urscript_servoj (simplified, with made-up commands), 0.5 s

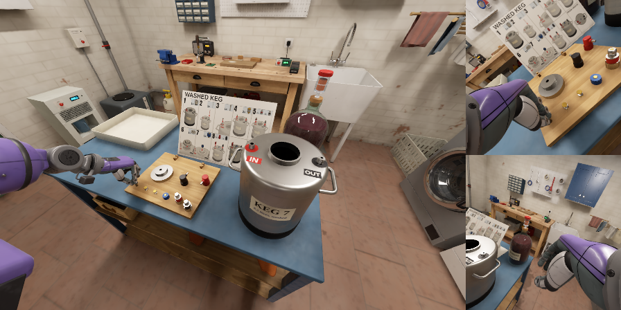R joints 117 95 -58 122 -78 64 -152, 436 -314 392, 17 32 -93, 97 10 21, 20, tips 15 29 125, 24 64 125, 6 64 125, -10 40 66. L joints 73 97 -79 96 113 -20 -30, 407 504 48, 0 0 -100, -98 19 0, 0, tips 15 -39 124, 23 -47 125, 6 -56 126, -10 -40 63. Torso joints 397. Base. Head 18 43. Camera 176 27 523, 70 23 -68, 32 -95 0
right: servoj([2.0474, 1.6664, -1.0105, 2.1227, -1.3690, 1.1140, -2.6446])
right: rq_move(202)
right: set_thumb([0.015, 0.029, 0.125])
right: set_index([0.024, 0.064, 0.125])
right: set_middle([0.006, 0.064, 0.125])
right: set_ring([-0.010, 0.040, 0.066])
left: servoj([1.2695, 1.6843, -1.3758, 1.6697, 1.9778, -0.3460, -0.5257])
left: rq_move(255)
left: set_thumb([0.015, -0.039, 0.124])
left: set_index([0.023, -0.047, 0.125])
left: set_middle([0.006, -0.056, 0.126])
left: set_ring([-0.010, -0.040, 0.063])
set_torso([0.397])
set_base([0.000, 0.000, 0.0000])
set_head([0.3224, 0.7431])

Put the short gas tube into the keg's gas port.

right: set_index([0.023, 0.065, 0.125])
left: servoj([1.2812, 1.7353, -1.3201, 1.7167, 1.9428, -0.4079, -0.4683])
left: set_thumb([0.015, -0.044, 0.123])
left: set_index([0.024, -0.052, 0.126])
left: set_middle([0.006, -0.052, 0.124])
left: set_ring([-0.010, -0.041, 0.060])
set_base([0.000, 0.000, 0.0001])
